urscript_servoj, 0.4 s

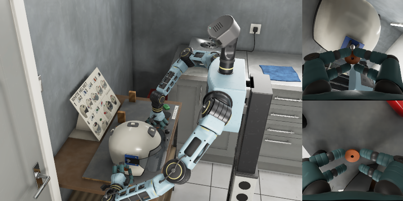R joints 74 51 -115 102 69 -56 74, 399 -232 16, 0 0 -100, 97 -24 0, 25, tips 19 -20 109, 19 20 109, -19 20 109, -19 -20 109. L joints 27 39 -30 42 -43 102 -92, 447 257 140, 0 -100 0, 43 0 90, 2, tips 19 9 110, 19 -10 110, -19 -11 110, -19 10 110. Torso joints 831. Base. Camera 97 1342 1189, 18 -84 -52, -98 -22 1
servoj([1.2898, 0.8884, -2.0147, 1.7849, 1.1996, -0.9844, 1.2944]) # right
rq_move(199) # right
set_thumb([0.019, -0.020, 0.109]) # right
set_index([0.019, 0.020, 0.109]) # right
set_middle([-0.019, 0.020, 0.109]) # right
set_ring([-0.019, -0.020, 0.109]) # right
servoj([0.4685, 0.6759, -0.5318, 0.7334, -0.7563, 1.7730, -1.6042]) # left
rq_move(250) # left
set_thumb([0.019, 0.009, 0.110]) # left
set_index([0.019, -0.010, 0.110]) # left
set_middle([-0.019, -0.011, 0.110]) # left
set_ring([-0.019, 0.010, 0.110]) # left
set_torso([0.831])
set_base([0.000, 0.000, 0.0000])

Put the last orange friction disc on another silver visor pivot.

servoj([1.2658, 0.8731, -2.0170, 1.7561, 1.1871, -0.9620, 1.2945]) # right
set_thumb([0.019, -0.021, 0.110]) # right
rq_move(255) # left
set_thumb([0.019, 0.005, 0.107]) # left
set_index([0.019, -0.005, 0.107]) # left
set_middle([-0.019, -0.005, 0.107]) # left
set_ring([-0.019, 0.005, 0.107]) # left
